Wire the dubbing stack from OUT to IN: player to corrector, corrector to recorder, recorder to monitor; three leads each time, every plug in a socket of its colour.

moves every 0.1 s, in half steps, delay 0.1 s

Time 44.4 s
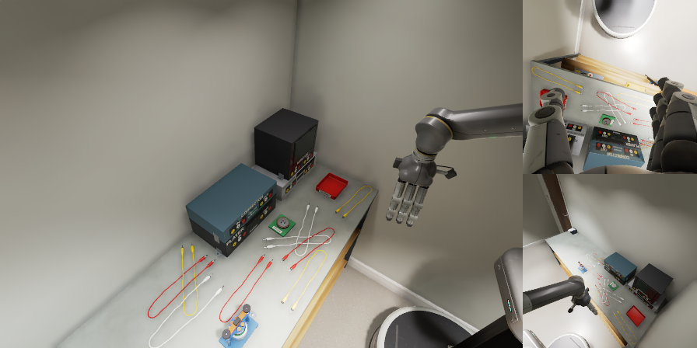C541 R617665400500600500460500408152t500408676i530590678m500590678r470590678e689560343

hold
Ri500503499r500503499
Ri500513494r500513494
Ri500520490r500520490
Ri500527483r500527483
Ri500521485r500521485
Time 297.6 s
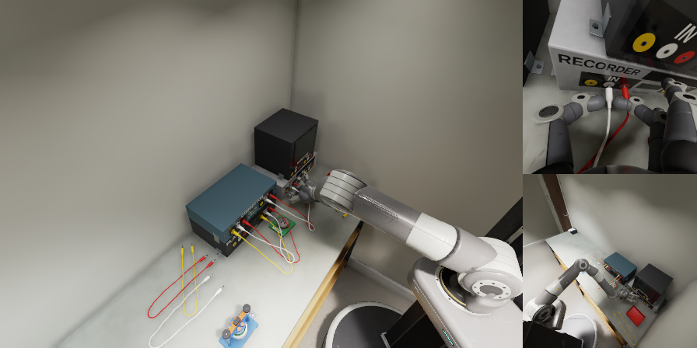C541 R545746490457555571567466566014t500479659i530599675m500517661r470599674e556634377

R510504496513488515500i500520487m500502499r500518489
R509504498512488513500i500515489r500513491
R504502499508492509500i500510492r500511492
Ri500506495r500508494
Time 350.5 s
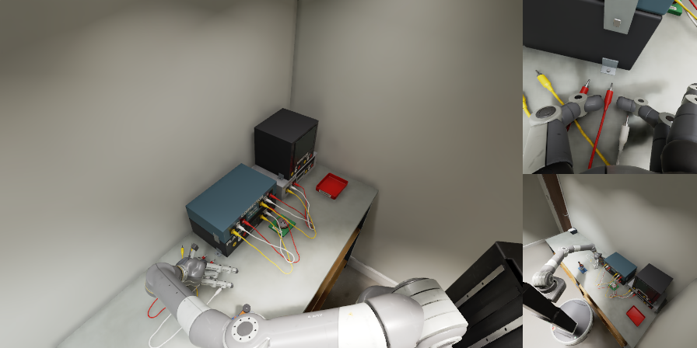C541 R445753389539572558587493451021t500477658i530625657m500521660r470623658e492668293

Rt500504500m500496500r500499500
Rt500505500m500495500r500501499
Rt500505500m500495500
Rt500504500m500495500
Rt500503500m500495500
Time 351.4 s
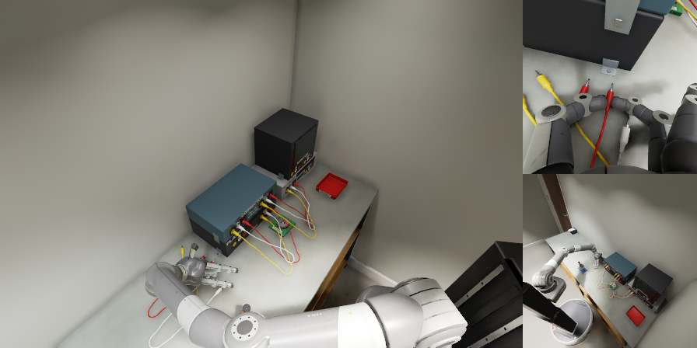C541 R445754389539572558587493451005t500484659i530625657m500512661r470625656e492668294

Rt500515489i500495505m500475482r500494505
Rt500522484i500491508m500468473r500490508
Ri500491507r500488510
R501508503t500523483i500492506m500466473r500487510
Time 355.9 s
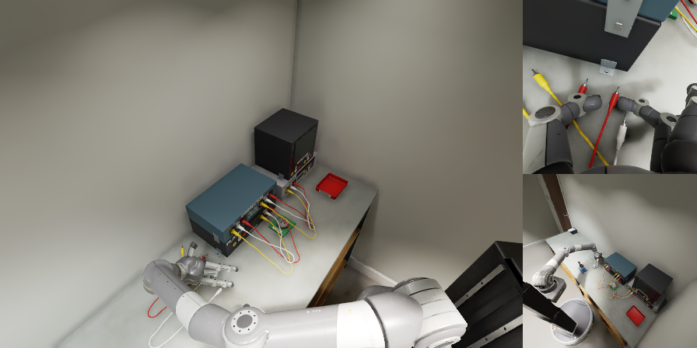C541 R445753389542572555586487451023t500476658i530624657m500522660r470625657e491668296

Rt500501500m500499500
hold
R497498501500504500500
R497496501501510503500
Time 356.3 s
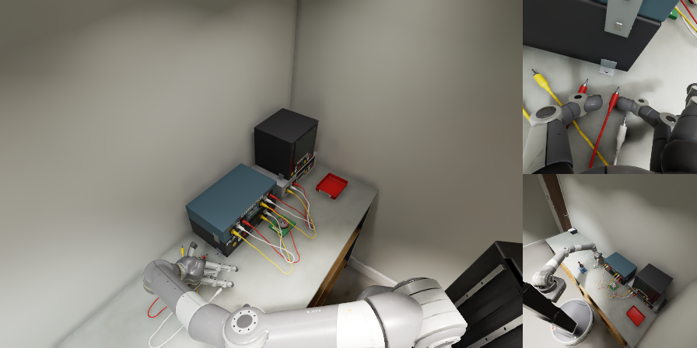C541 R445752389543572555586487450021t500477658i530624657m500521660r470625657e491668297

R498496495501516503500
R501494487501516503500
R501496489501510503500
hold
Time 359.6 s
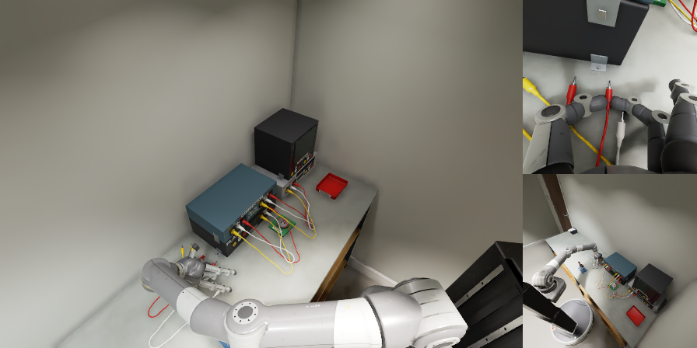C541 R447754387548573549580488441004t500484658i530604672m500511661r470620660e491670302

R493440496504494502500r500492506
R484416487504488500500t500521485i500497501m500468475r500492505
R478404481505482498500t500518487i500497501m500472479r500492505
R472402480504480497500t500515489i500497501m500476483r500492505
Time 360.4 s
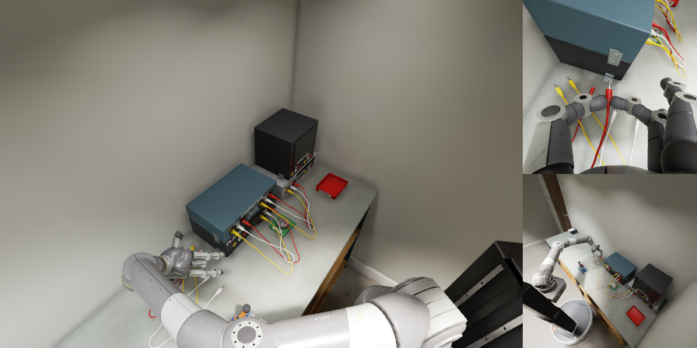C541 R437719381534570563592489462004t500484658i530593677m500511661r470599674e493647281

R469402481508472498500t500513491m500479486r500496502
R470404484508472498500t500512492m500481487
R470404484506472497500i500499500m500482488r500498501
R471404486506472497500t500513491m500479486r500499500
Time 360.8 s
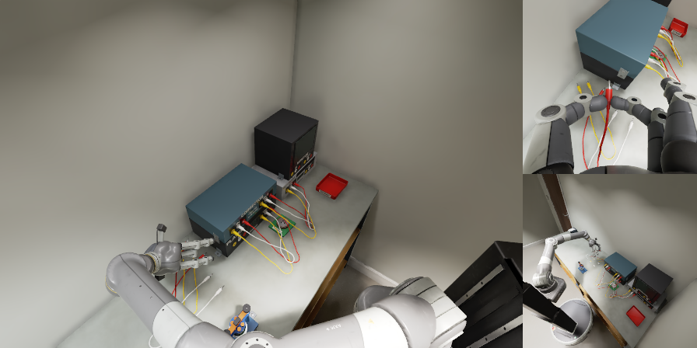C541 R430697377521566572598489482004t500484658i530594677m500511661r470595676e498635272

R472402489507470499500t500516490i500500499m500476483
R472400489509470500500t500518488m500473480
R472400489509470500500t500520486m500470477r500501500
R473402492507470499500t500522485i500501500m500468474
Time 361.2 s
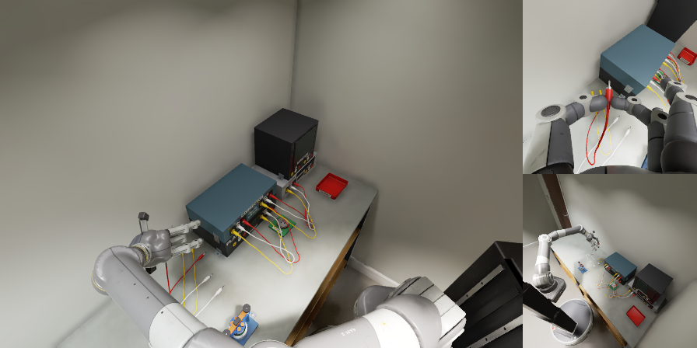C541 R424678374506562578599488501004t500484658i530593676m500511661r470594676e502626267

R475402495507470499500t500522483m500466472
R475400495509470500500
R477400496509472500500
R480400496509472500500
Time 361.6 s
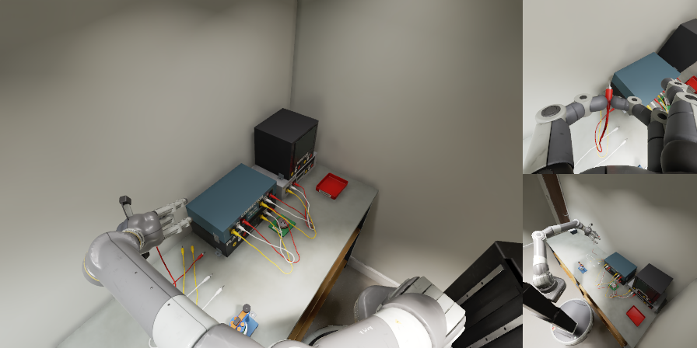C541 R417653373486557581596487526004t500484658i530594676m500511661r470595676e511610264

R482400499508474502500
R485398499508474502500
R484398500508474502500
R486398501507476504500
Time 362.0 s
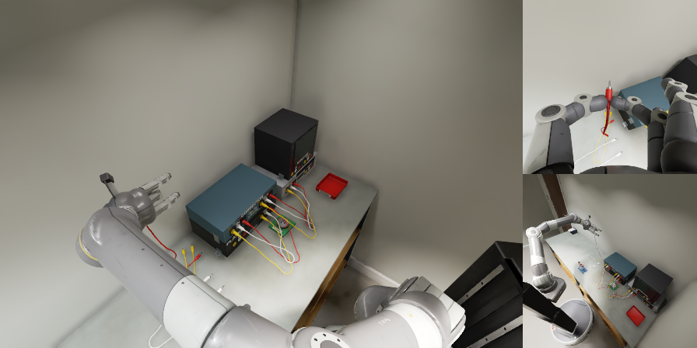C541 R413634372471553580590486542004t500484658i530594676m500511661r470595676e517601265

R486398501507478504500
R487398499508478502500
R488398500508478502500
R489398503507478504500
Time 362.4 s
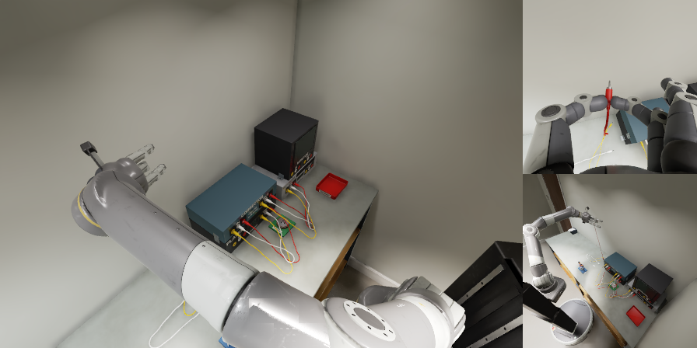C541 R409608372455547576580484558004t500484658i530594676m500511661r470595676e526587272

R491400504506480506500
R493406505504482505500
R492416502505484503500t500521485i500499500m500468475r500499500
R494436503505488503500t500518487i500498501m500472479r500498501
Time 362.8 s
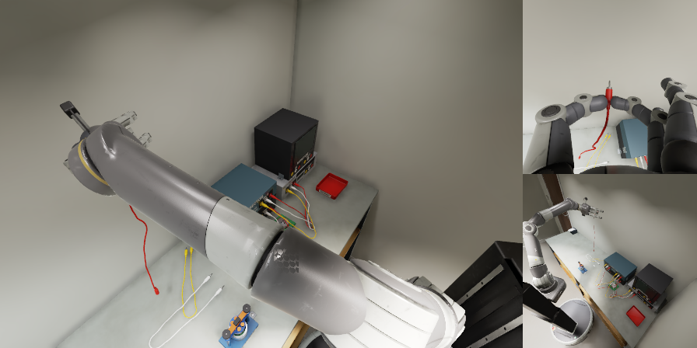C541 R407586373443542570571483568004t500484658i530594676m500511661r470595677e532579280

R497460501504492502500t500517488m500474481
R499480502t500514491i500496502m500478486r500496502
R500494500499498502500t500511493i500497501m500483489r500497501
Ri500499500r500500499
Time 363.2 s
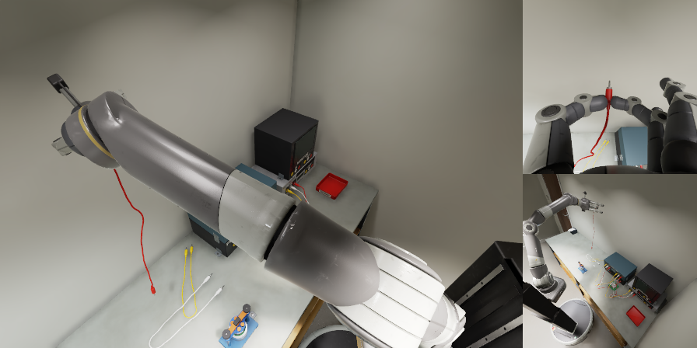C541 R406579373439541568568482571004t500484658i530591678m500511661r470592678e533577282

Ri500502499r500502499
hold
hold
Ri500502499r500501499
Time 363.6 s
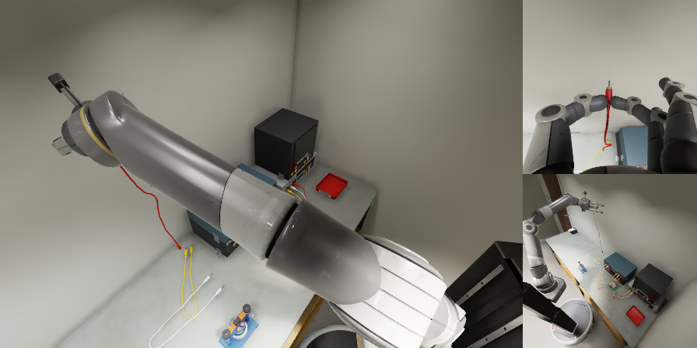C541 R406579373439540568568483572004t500484658i530592677m500511661r470593677e533577282

hold
hold
hold
hold
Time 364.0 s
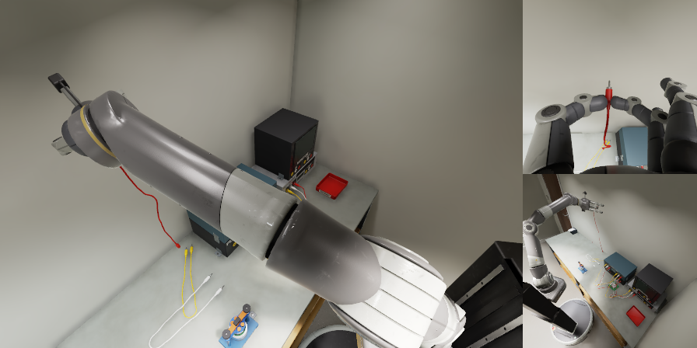C541 R406579373439540568568483572004t500484658i530594676m500511661r470593676e533577282

hold
hold
hold
hold
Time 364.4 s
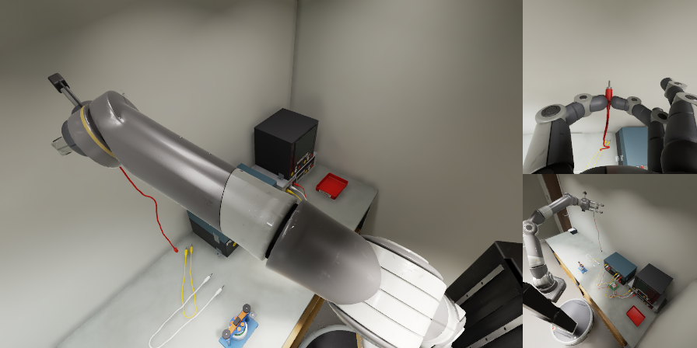C541 R406579373439540568568483572004t500484658i530594676m500511661r470594676e533577282

hold
hold
hold
hold
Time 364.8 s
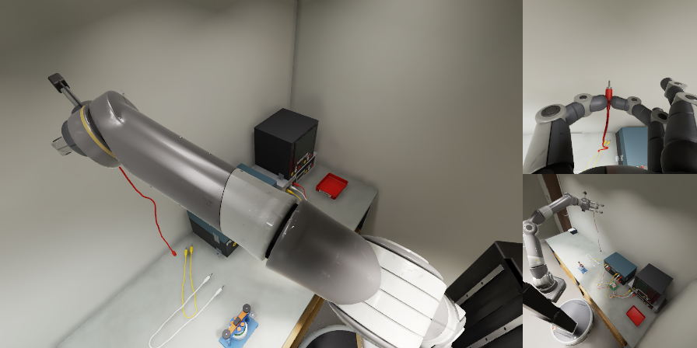C541 R406579373439540568568483572004t500484658i530594676m500511661r470594676e533577282

hold
hold
hold
hold
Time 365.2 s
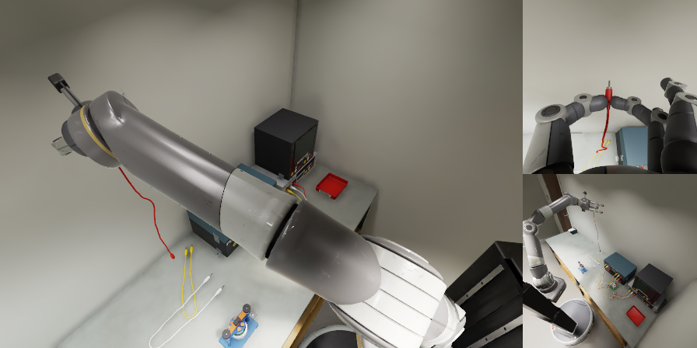C541 R406579373439540568568483572004t500484658i530594676m500511661r470594676e533577282

hold
hold
hold
hold
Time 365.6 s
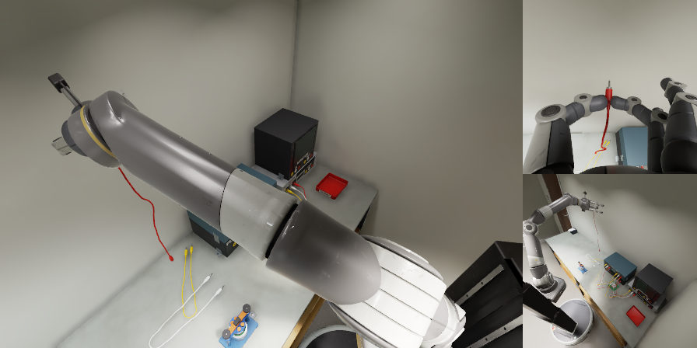C541 R406579373439540568568483572004t500484658i530594676m500511661r470594676e533577282

hold
hold
hold
hold
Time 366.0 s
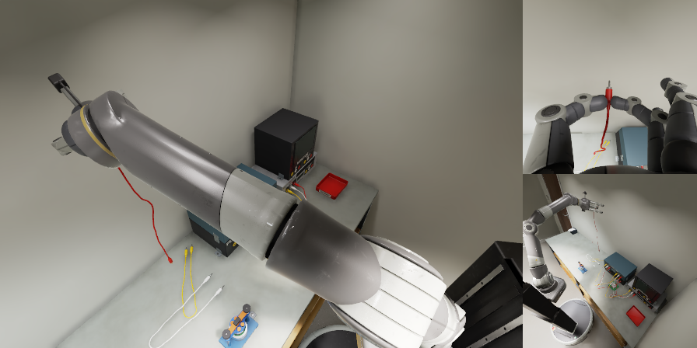C541 R406579373439540568568483572004t500484658i530594676m500511661r470594676e533577282

hold
hold
hold
hold
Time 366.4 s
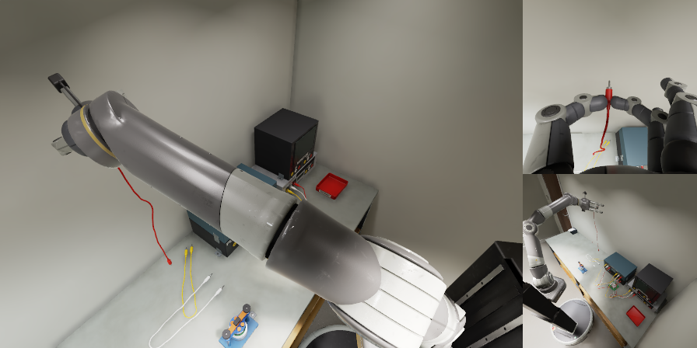C541 R406579373439540568568483572004t500484658i530594676m500511661r470594676e533577282

hold
hold
hold
hold
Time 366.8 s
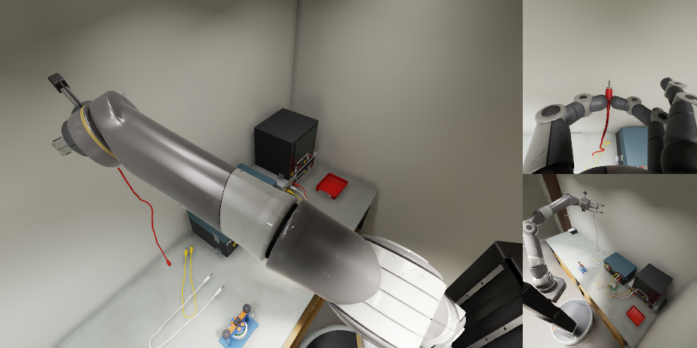C541 R406579373439540568568483572004t500484658i530594676m500511661r470594676e533577282

hold
hold
hold
hold
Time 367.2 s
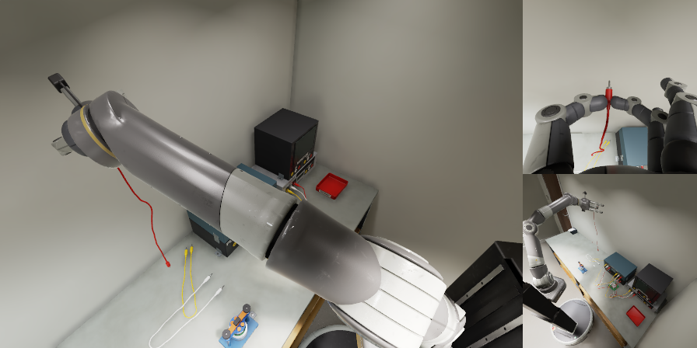C541 R406579373439540568568483572004t500484658i530594676m500511661r470594676e533577282

hold
hold
hold
hold
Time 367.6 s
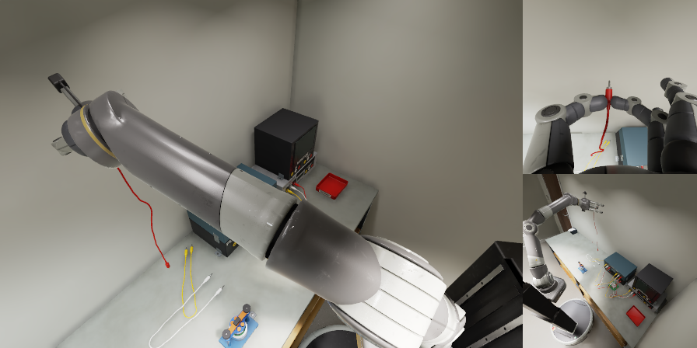C541 R406579373439540568568483572004t500484658i530594676m500511661r470594676e533577282

hold
hold
hold
hold
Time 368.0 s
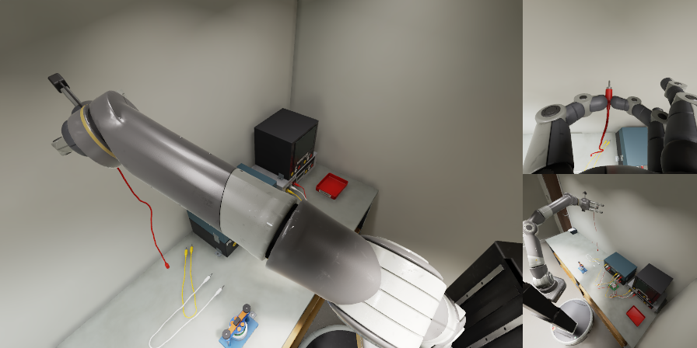C541 R406579373439540568568483572004t500484658i530594676m500511661r470594676e533577282

hold
hold
hold
hold
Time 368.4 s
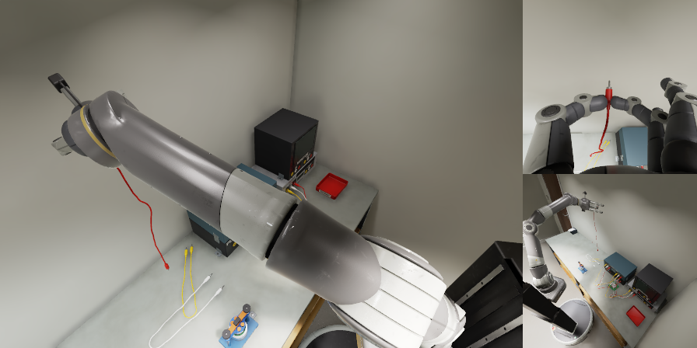C541 R406579373439540568568483572004t500484658i530594676m500511661r470594676e533577282

hold
hold
hold
R526492498499500497500
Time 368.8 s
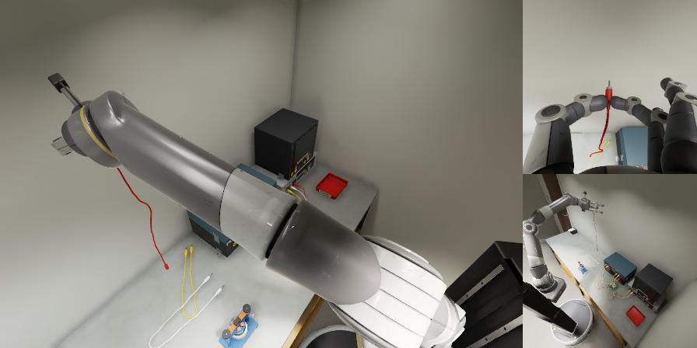C541 R406579373439540568568483572004t500484658i530594676m500511661r470594676e533577282

R555486500496500495500
R580482517489500492500t500512492i500501500m500481488r500501500
R592484539483500489500
R593488556481498485500t500515490m500478485
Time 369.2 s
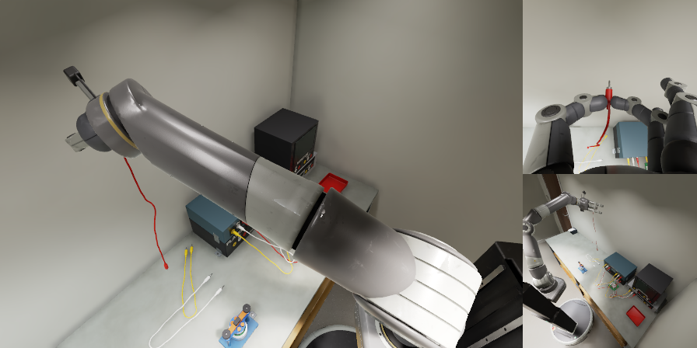C541 R419576375440547565567484573004t500484658i530595676m500511661r470594676e545569285

R591490559481498485500t500517489m500475482
R591490559481498485500t500519487m500472479
R589490558482498483500t500521485m500469476
R587490562484498484500t500522483m500466472
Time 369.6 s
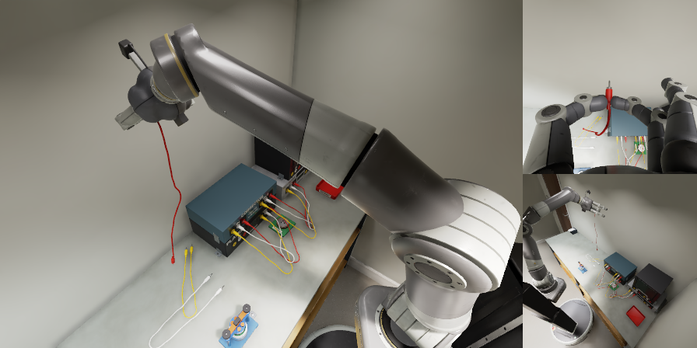C541 R437575386444560558564487575004t500484658i530595676m500511661r470595676e553564294

R589492563487498486500
R587494562489496487500t500521484i500499500m500468474r500499501
R588494564490494490500
R585496565491494491500t500522483m500466472
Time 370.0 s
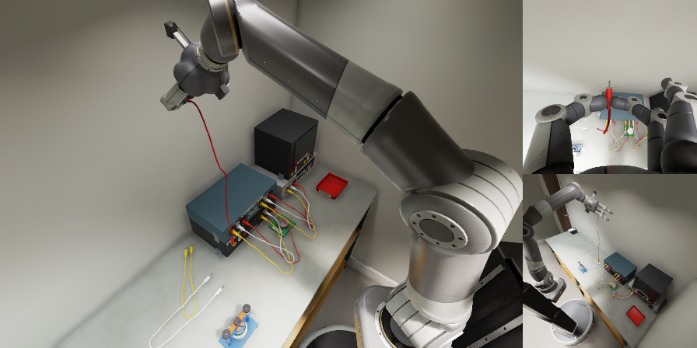C541 R456573399450571550561488578004t500484658i530594676m500511661r470595676e559562303

R586498568496494491500t500520485m500469476
R582498566497492494500
R582498566498490495500
R585502565502490496500t500522483m500466472
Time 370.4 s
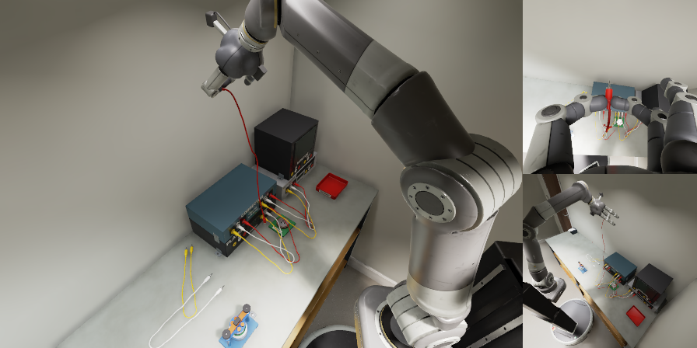C541 R477572416451576543555488583004t500484658i530594676m500511661r470594677e562561313

R589508563501490498500r500500499
R592516553501492498500
R595524543500492496500
R596532530497492496500
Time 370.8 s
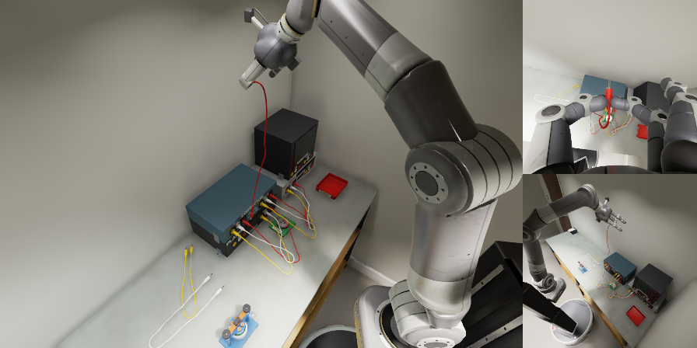C541 R497575428449576540548486586004t500484658i530594676m500511661r470593676e569560317

R598538522497494496500
R596544512496494495500
R595548502494494494500
R591552496494494494500
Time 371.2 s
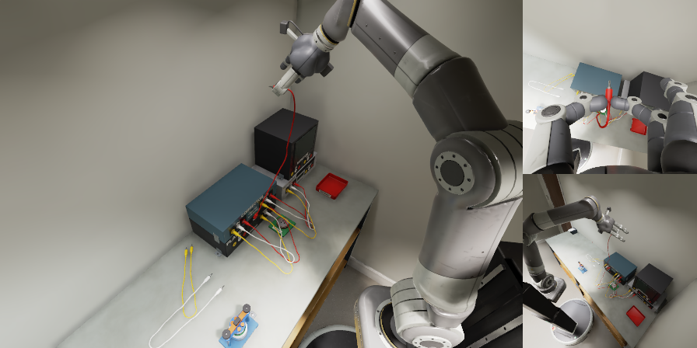C541 R516583432449578536544487589004t500484658i530594676m500511661r470594676e576559316

R592554491495496493500
R590556490493498492500
R585558490493498492500
R583564495495500493500
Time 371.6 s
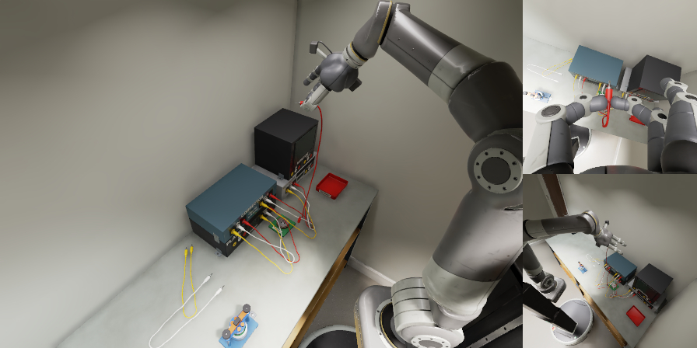C541 R538596430452582531540489591004t500484658i530594676m500511661r470594676e590558313

R580568500497502494500
R577574510499506493500
R569578520501510494500
R557580529504512493500
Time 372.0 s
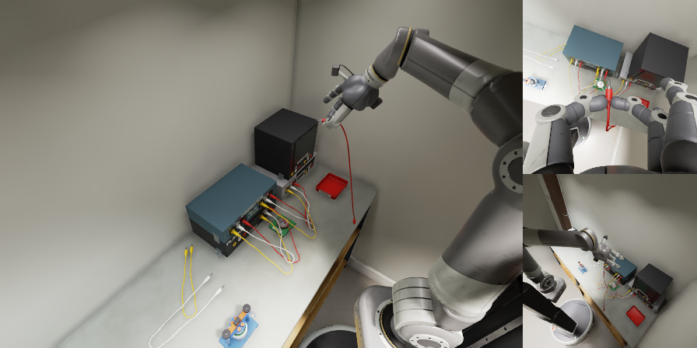C541 R556612432456584531542489590004t500484658i530594676m500511661r470594676e594558312

R549582540507516492500
R537582550511520492500
R526582557513520493500e425504529
R521578566514518492500e402512545
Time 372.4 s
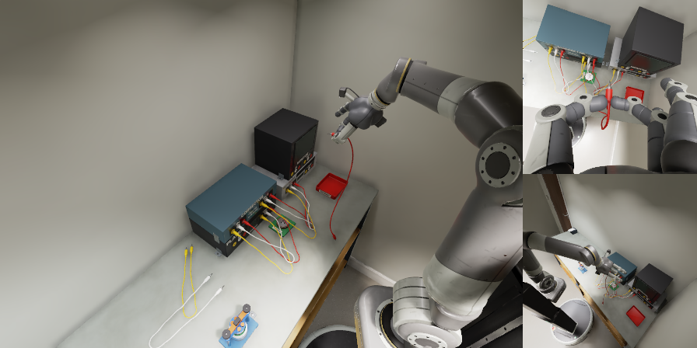C541 R565628439463584539550483585004t500484658i530594676m500511661r470594676e588558314

R519572574516516491500e408520555
R520570580517512489500
R521564582519508490500
R520560584519504490500
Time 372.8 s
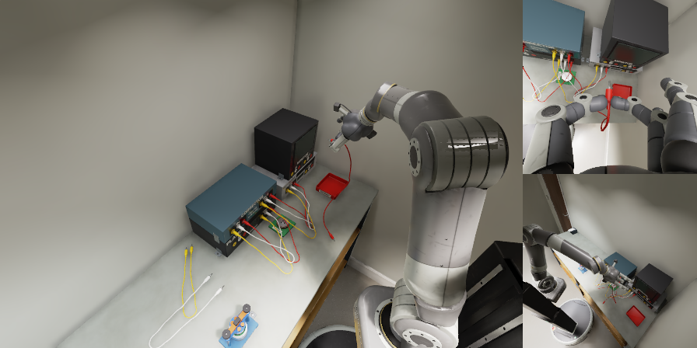C541 R571647457474581552558469576004t500484658i530594676m500511661r470594676e565564331

R518558588520500488500
R519554590523496487500
R518550592523492487500
R517546594522490489500
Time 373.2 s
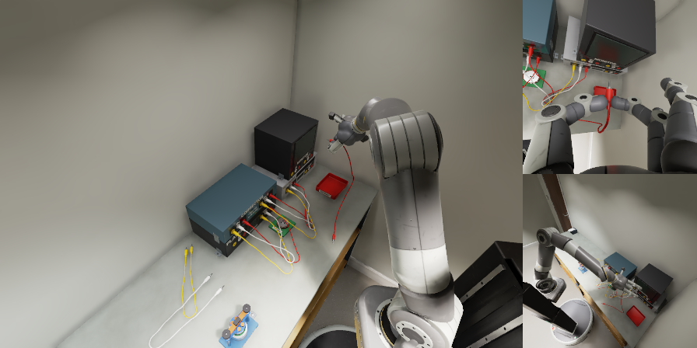C541 R575658474480576562554456572004t500484658i530594676m500511661r470594676e560570344

R517546594522488489500e503548582
R517548594524488490500e509552580
R515552593523488492500e516556579
R514558587522490494500e517562578
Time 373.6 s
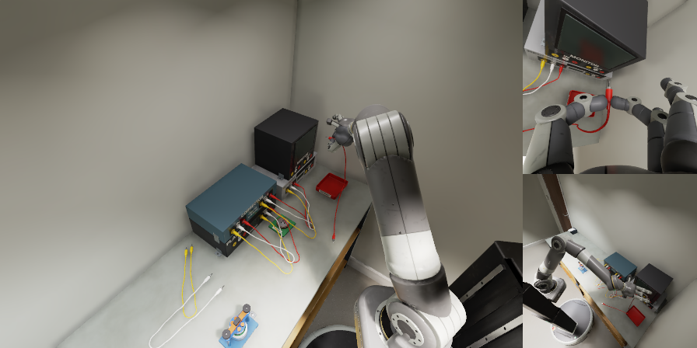C541 R579669495480568571544441568004t500484658i530594676m500511661r470594676e561580362

R512566582521492495500e513570576
R509576571518496496500
R507584561516498500500
R504592548513502505500
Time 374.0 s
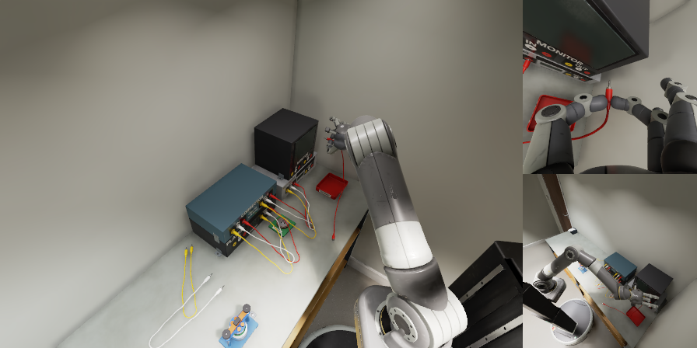C541 R583686514479558579537430561004t500484658i530594676m500511661r470594676e564600382

R500600534510506508500
R495604522507510508500
R491604516505512507500
R490606515505512507500
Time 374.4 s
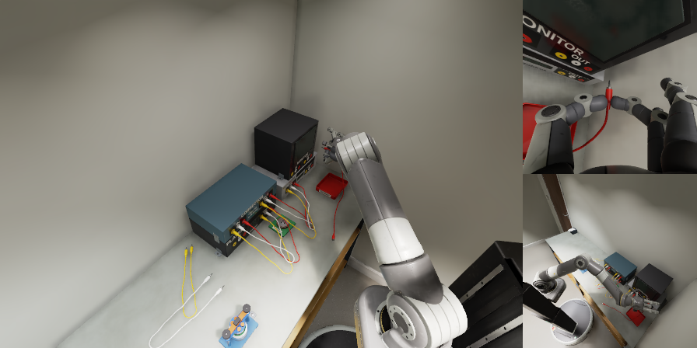C541 R584705520480553582542429556004t500484658i530594676m500511661r470594676e564613389

R487604520505510507500
R485594524507506504500
R482582524506504501500e497580519
R481560522e501564514
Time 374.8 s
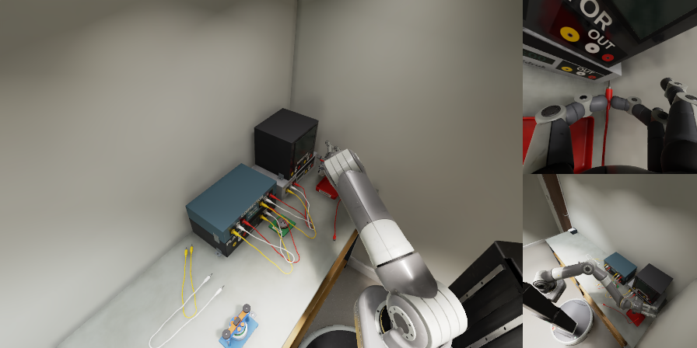C541 R583730525485550585549429550004t500484658i530594676m500511661r470594676e561636396

R486536517e498546508
R491516509503500499500e496524503
Rt500521484m500468475
Rt500518487i500497502m500472480r500497502
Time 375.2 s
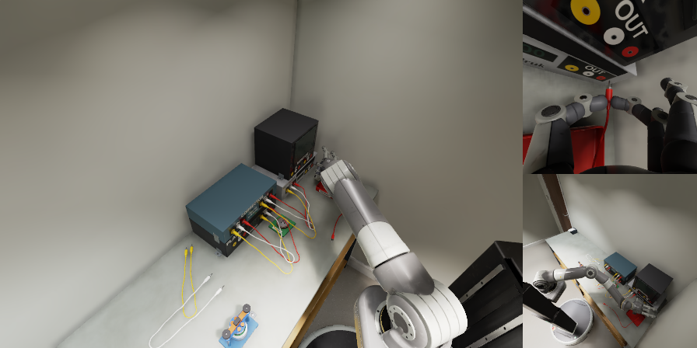C541 R581737528485549586549428549004t500484658i530594676m500511661r470594676e560642397

Rt500515489i500493503m500477484r500494503
Rt500512491m500481488r500494503
R499504502t500511492i500499500m500483489r500499501
R501522507501500503500i500503499r500503499
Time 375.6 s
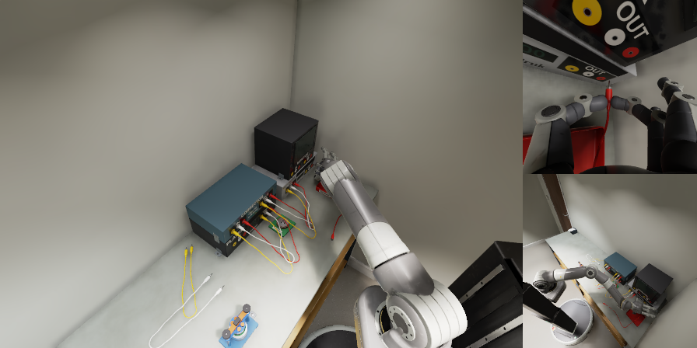C541 R581737528485548586549428549004t500484658i530588679m500511661r470589679e560642397

R502540513503500504500i500505498r500504498
R501542514t500512492m500481488r500503498
R498532512504498502500t500511492i500503499m500483489r500502499
R496516507t500513491m500479486r500502499
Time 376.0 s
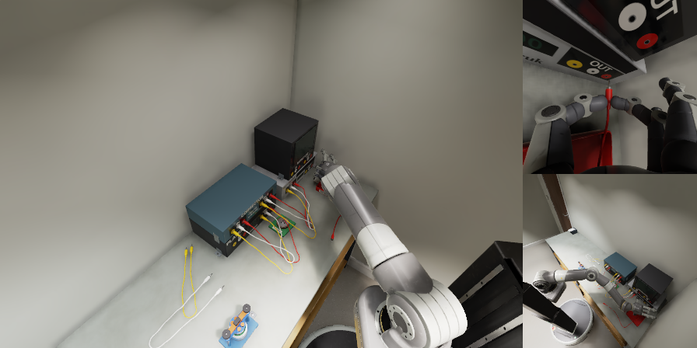C541 R581744531484547587550428548004t500484658i530592677m500511661r470592677e562650398

Rt500512492m500481488
Rt500514490m500478485
Rt500511492i500499500m500483489r500499501
hold
Rr500500501
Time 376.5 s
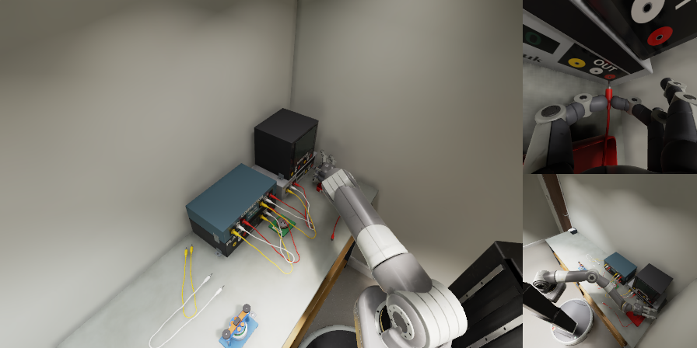C541 R581746532484546587550428548004t500484658i530593677m500511661r470594677e563653399

R497498501501504503500t500511493i500501500r500501500
R495498504
R493500505500502500500
R495500504
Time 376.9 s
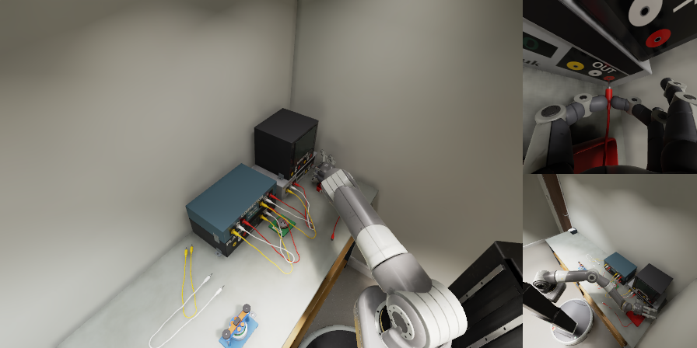C541 R580746532485546587552429547004t500484658i530594677m500511661r470594677e563653399

R494498503
R493498505
R493500505
hold
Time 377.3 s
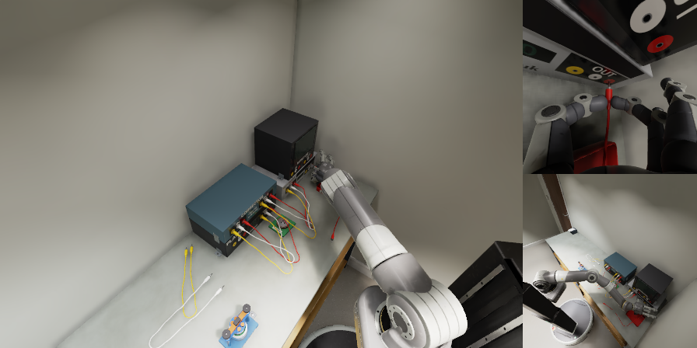C541 R579746533485546587552428547004t500484658i530594677m500511661r470594677e563654399

R497500501
hold
Rt500512492m500481488r500501499
Rt500514490i500501499m500478485
R499498502502500501500t500518488m500473481r500500499
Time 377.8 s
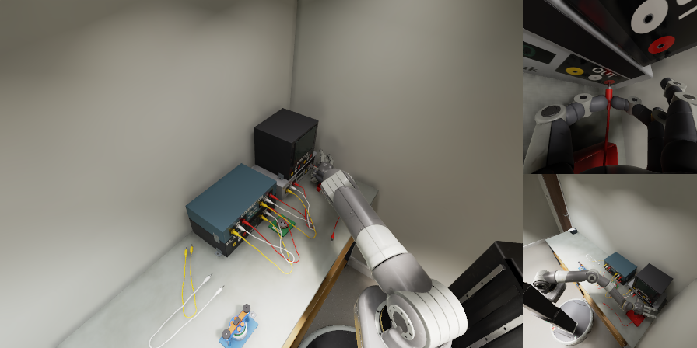C541 R579746533485546587552428547004t500484658i530594677m500511661r470595677e563654399

R499498502504498502500t500520486m500470477
R501498503504498502500t500517488i500498501m500473481r500498501
R502496505503498504500t500514490i500497502m500478485r500497501
R502496505503498504500t500513491i500497501m500480486r500498501
